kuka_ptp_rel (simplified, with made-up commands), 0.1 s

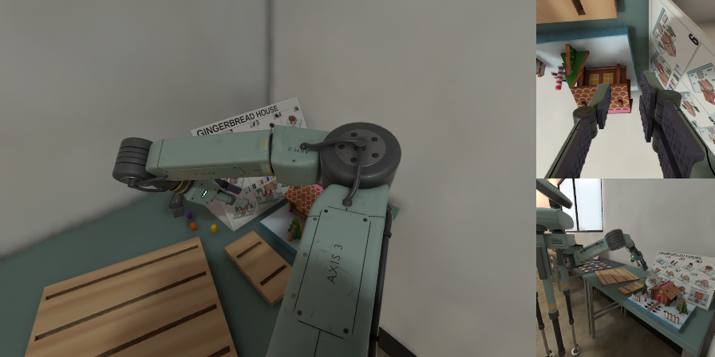R joints 44 114 -90 113 -102 114 -48, 722 -51 148, 28 -68 -68, 93 37 1, 29. Torso joints 613. Base. Camera 242 -20 540, 80 -19 -57, -23 -97 0

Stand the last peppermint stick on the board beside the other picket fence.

PTP_REL {A1 -3.88, A2 0.01, A3 -1.32, A4 -1.93, A5 -0.33, A6 0.37, A7 0.36}
